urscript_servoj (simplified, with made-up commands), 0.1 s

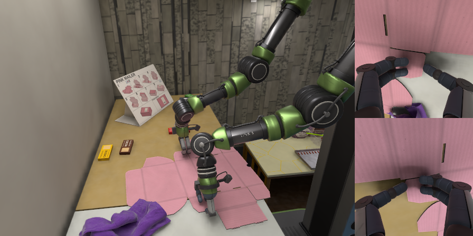R joints -8 27 46 -31 -77 -80, 604 -180 3, -5 17 -98, -9 98 17, 22, tips 0 -21 128, 12 18 130, -12 18 131. L joints -10 22 54 -29 -84 -70, 588 163 8, 2 -18 -98, -9 98 -18, 27, tips 0 26 132, 12 -18 131, -12 -18 131. Torso joints 755. Base. Camera 740 765 643, -10 -90 -43, -99 13 -4
right: servoj([-0.1407, 0.4643, 0.8068, -0.5404, -1.3525, -1.3906])
right: rq_move(211)
right: set_thumb([0.000, -0.021, 0.128])
right: set_index([0.012, 0.018, 0.130])
right: set_middle([-0.012, 0.018, 0.131])
left: servoj([-0.1737, 0.3882, 0.9444, -0.4998, -1.4744, -1.2202])
left: rq_move(201)
left: set_thumb([0.000, 0.026, 0.132])
left: set_index([0.012, -0.018, 0.131])
left: set_middle([-0.012, -0.018, 0.131])
set_torso([0.755])
set_base([0.000, 0.000, 0.0000])

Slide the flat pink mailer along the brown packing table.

right: servoj([-0.1357, 0.4821, 0.7914, -0.5093, -1.3086, -1.3788])
right: rq_move(191)
right: set_thumb([0.000, -0.031, 0.138])
right: set_index([0.012, 0.017, 0.130])
right: set_middle([-0.012, 0.019, 0.130])
left: servoj([-0.1708, 0.3957, 0.9320, -0.4830, -1.4553, -1.2176])
left: rq_move(202)
left: set_thumb([0.000, 0.025, 0.134])
set_torso([0.753])
